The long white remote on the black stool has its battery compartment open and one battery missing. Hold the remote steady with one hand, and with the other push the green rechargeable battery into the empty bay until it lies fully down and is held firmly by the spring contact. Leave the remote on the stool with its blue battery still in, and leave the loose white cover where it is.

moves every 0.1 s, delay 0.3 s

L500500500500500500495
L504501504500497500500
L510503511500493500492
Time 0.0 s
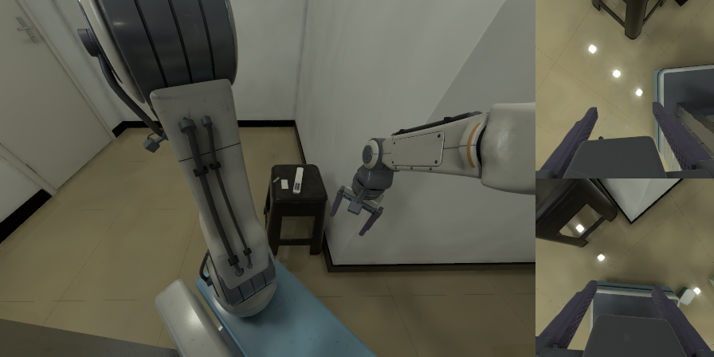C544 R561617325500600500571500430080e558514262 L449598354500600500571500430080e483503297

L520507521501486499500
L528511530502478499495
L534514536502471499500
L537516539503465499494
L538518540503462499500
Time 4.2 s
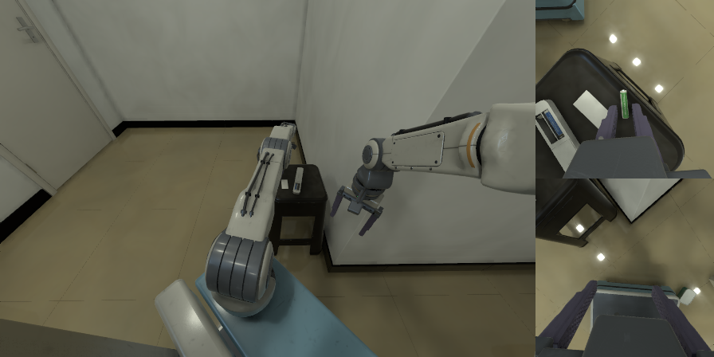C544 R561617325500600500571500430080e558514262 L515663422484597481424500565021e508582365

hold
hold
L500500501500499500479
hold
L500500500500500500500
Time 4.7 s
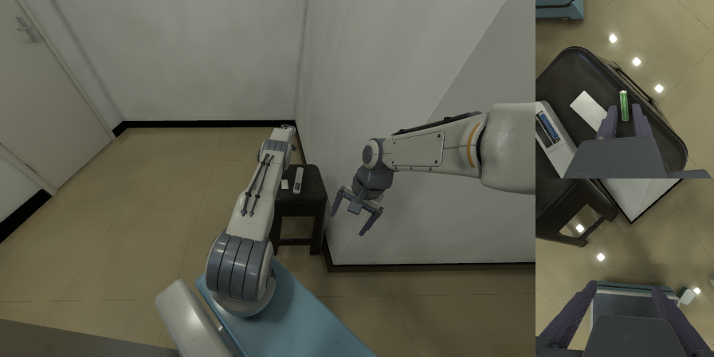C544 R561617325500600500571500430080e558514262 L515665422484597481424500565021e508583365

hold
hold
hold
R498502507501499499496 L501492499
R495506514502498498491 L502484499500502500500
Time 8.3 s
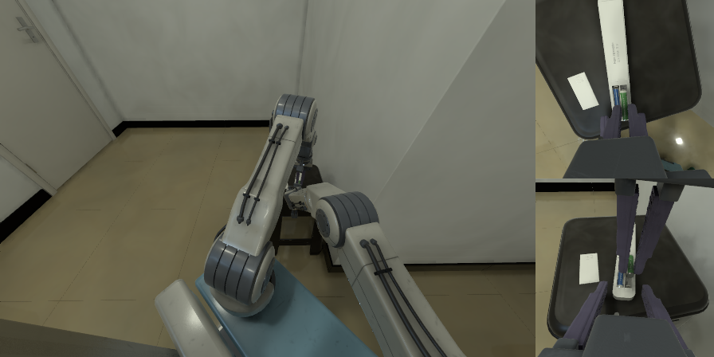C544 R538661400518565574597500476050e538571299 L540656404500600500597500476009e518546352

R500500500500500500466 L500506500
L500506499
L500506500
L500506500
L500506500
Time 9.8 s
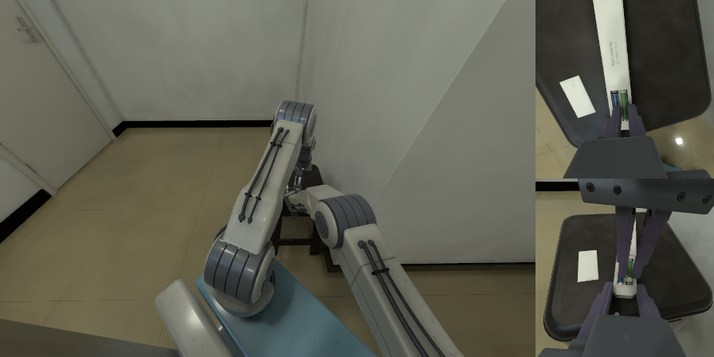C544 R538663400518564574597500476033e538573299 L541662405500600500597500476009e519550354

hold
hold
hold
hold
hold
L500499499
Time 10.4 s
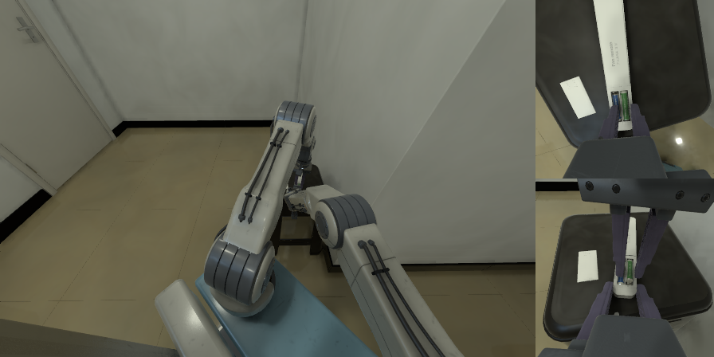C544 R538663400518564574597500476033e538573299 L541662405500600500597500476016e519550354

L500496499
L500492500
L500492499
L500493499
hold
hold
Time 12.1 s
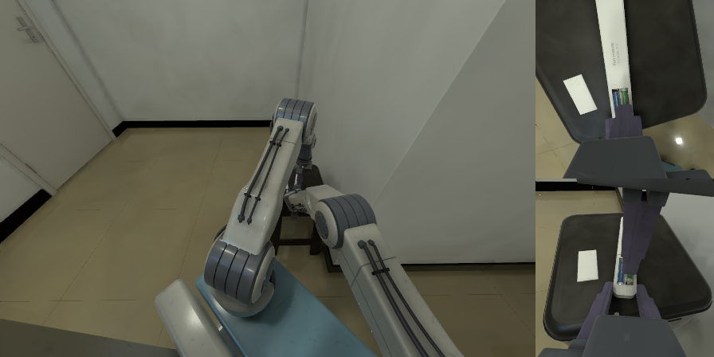C544 R538663400518565574597500476033e538573299 L540660405500600500597500476000e519549353

L500505500
L500504500
L500502500
hold
hold
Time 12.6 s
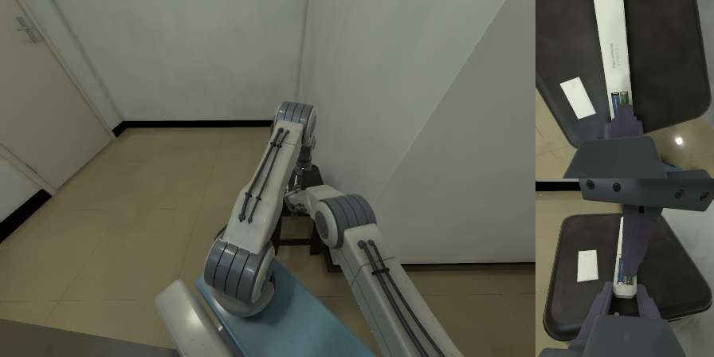C544 R538663400518565574597500476033e538573299 L541662405500600500597500476000e519551354

R500500500500500500519 L500497500
L500493500
L500485500
R500499500 L500480500500500500510
R500495499 L500476500500500500509
R499489497 L500474500500500500527
R498482493 L500472500
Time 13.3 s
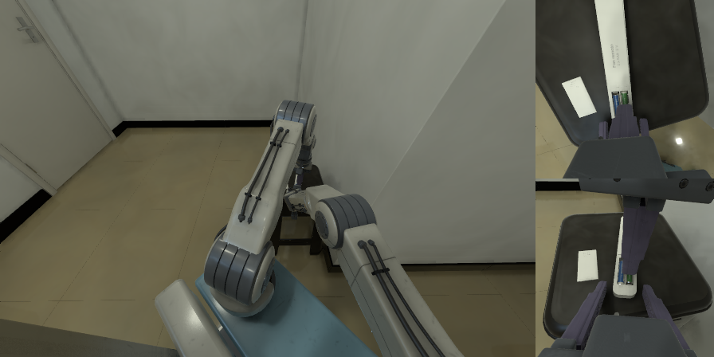C544 R538663400518565574597500476052e538573299 L541660405500600500597500476000e519549353

R497478488 L500472500500500500534
R496475483 L500473500
R495474478500500500528 L500476500500500500518
R495476477 L500481500
R495478478 L500486500
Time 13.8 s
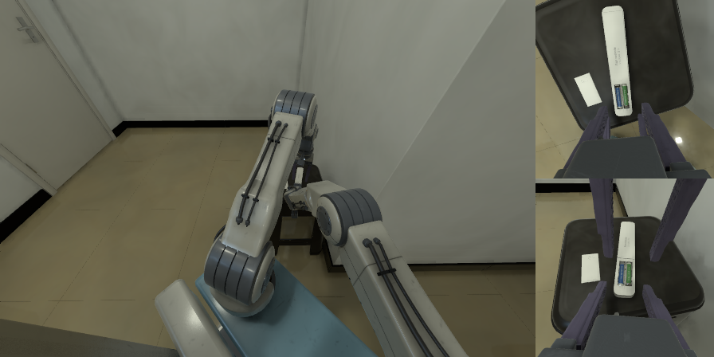C544 R537657397518564574597500476052e537563297 L541647405500600500597500476062e517541349

R497483483 L500492500
R497487488
hold
hold
hold
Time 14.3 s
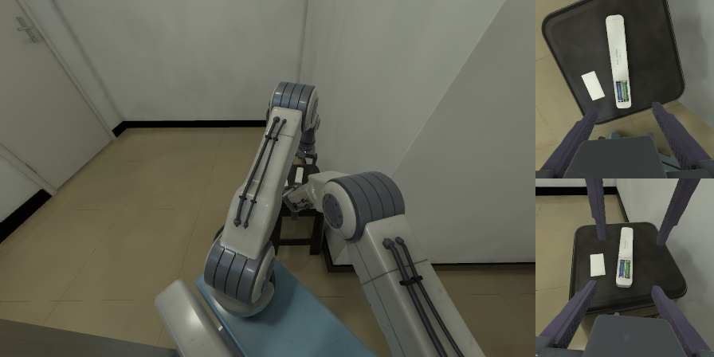C544 R535647388518564574597500476080e536551292 L541640405500600500597500476080e516538347

hold
hold
hold
hold
hold
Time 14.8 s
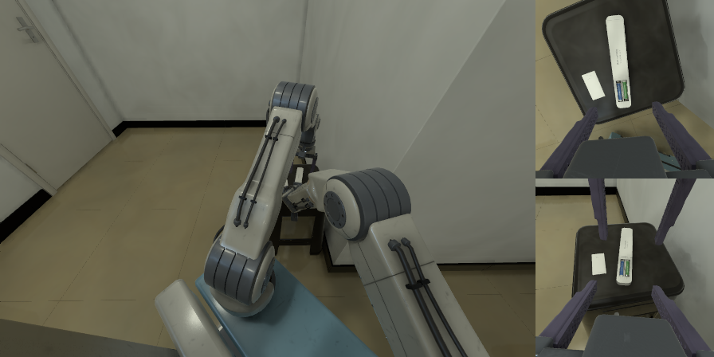C544 R535646387518564574597500476080e536550292 L541640405500600500597500476080e516538347

hold
hold
hold
hold
hold
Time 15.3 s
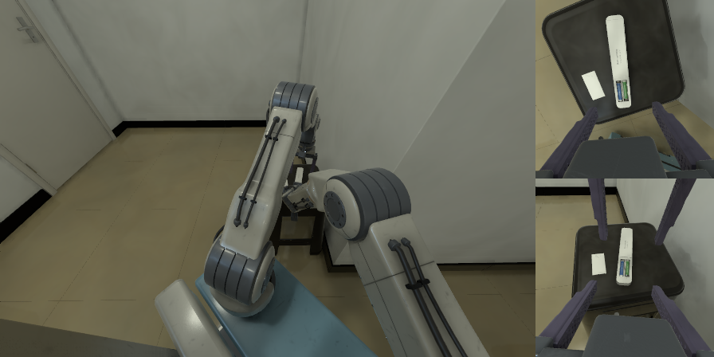C544 R535646387518564574597500476080e536550292 L541640405500600500597500476080e516538347

done
